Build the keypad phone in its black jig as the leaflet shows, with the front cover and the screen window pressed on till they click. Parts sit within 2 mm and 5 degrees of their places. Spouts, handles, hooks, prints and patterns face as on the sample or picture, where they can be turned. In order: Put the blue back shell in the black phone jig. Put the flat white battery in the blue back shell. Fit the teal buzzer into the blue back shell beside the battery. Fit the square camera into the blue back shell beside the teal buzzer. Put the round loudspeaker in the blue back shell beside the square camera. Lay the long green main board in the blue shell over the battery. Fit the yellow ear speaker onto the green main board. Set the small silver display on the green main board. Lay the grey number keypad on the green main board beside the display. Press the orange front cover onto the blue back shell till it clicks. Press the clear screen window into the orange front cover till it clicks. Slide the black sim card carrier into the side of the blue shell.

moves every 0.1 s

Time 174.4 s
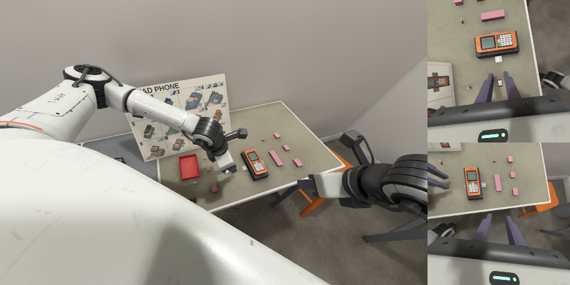C552 R572606293508592537600490501040e618564217 L518630321535593511530500405030e424547330 E528552

hold
hold
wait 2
L500504501
L499509501
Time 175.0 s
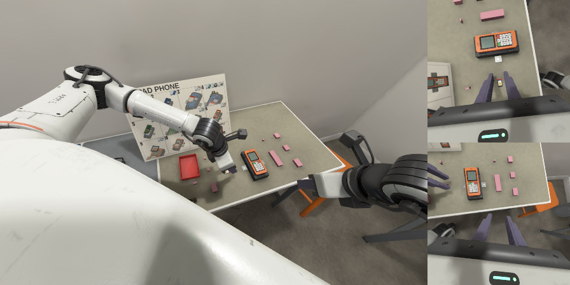C552 R572606293508592537600490501040e618564218 L518631321535593511530500405030e424547330 E528552

L499512501500500499500
L500512500
L500510500
L500507500
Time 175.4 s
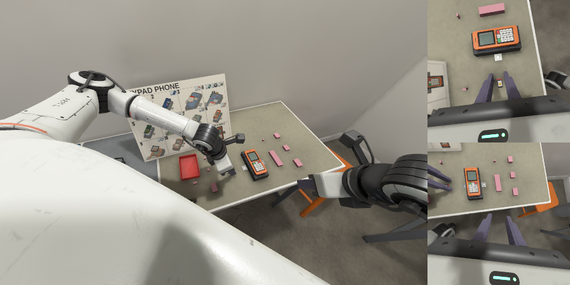C552 R572606293508592537600490501040e618564218 L518636321536593511530500405030e424550330 E528552

hold
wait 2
L500501500500500500486
hold
hold
